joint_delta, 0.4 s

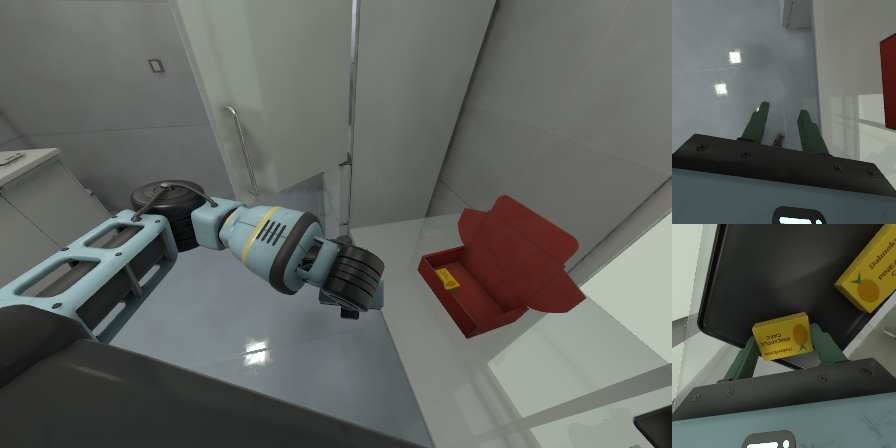R joints 63 82 -76 79 87 -69 111, 346 -631 25, -6 -4 -100, -92 40 4, 69. L joints 96 22 -97 122 59 -94 109, 387 56 145, 39 6 -92, 14 -99 -1, 41. Torso joints 500. Base. Head 14 40. Camera 119 21 594, 74 19 -65, 24 -97 0

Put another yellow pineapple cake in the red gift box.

R524516525527506453486499 L500501500500500500500500 B500500500 E500500
